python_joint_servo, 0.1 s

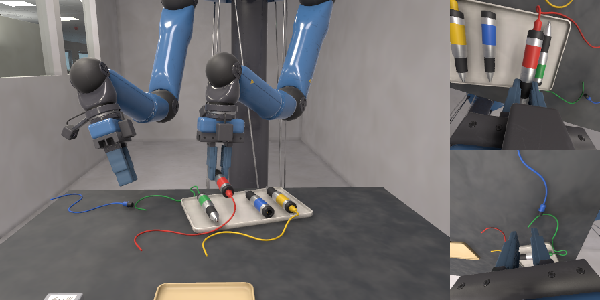R joints 11 21 93 22 -108 -102, 572 -230 937, 15 34 -93, -97 -12 -20, 24. L joints -31 23 92 -1 -108 52, 512 -47 930, 10 -5 -99, 35 -93 9, 19. Torso joints 712. Camera 1214 42 1158, -97 -10 -24, -10 99 -1
right.servo_j([0.193, 0.358, 1.632, 0.387, -1.881, -1.778])
right.gripper.move(0.024)
left.servo_j([-0.549, 0.397, 1.597, -0.009, -1.878, 0.905])
left.gripper.move(0.019)
torso.move(0.712)

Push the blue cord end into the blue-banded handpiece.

right.servo_j([0.120, 0.337, 1.715, 0.173, -1.918, -1.544])
left.servo_j([-0.563, 0.386, 1.518, -0.106, -1.815, 0.922])
left.gripper.move(0.000)
